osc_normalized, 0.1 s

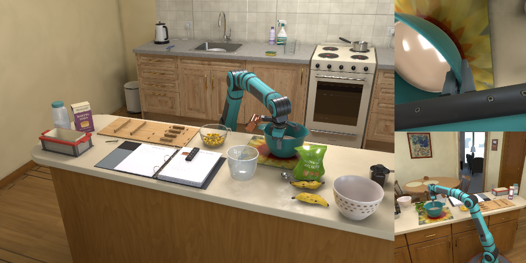R 599 552 1003, -20 -1 -98, 98 9 -20, 5. Base. Camera 2129 1007 1851, -77 -46 -44, -49 87 -4

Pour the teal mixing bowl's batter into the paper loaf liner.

[0.001, -0.001, 0.055, 0.000, 0.000, 0.000, 1.00, 0.000, 0.000, 0.000]
